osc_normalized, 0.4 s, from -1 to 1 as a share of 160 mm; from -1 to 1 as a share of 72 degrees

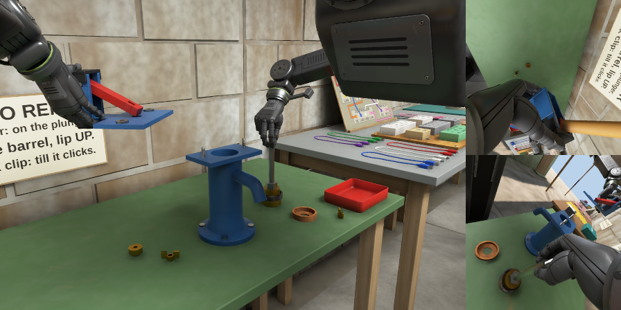R 545 -141 180, 1 0 -100, -40 92 0, 8, tips 13 29 104, 20 49 105, 5 51 104, -8 36 47, -18 35 43. L 517 333 349, 75 -66 -7, 12 3 99, 81, tips 13 10 103, 19 -95 102, 4 -94 105, -9 -96 100, -24 -82 89. Base. Camera -193 462 414, 81 -52 -27, -55 -84 -2

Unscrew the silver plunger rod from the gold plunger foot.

[-0.001, 0.004, 0.003, 0.000, 0.000, 0.000, 1.00, 0.002, -0.062, 0.022, 0.011, 0.040, 0.011, 0.001, 0.026, 0.007, 0.000, 0.000, 0.000, 0.000, 0.000, 0.000, 0.000, 0.000, 0.000, 0.000, 0.000, 0.000, -0.91, 0.000, 0.000, 0.000, 0.000, 0.000, 0.000, 0.000, 0.000, 0.000, 0.000, 0.000, 0.000, 0.000, 0.000, 0.000, 0.000, 0.000, 0.000]
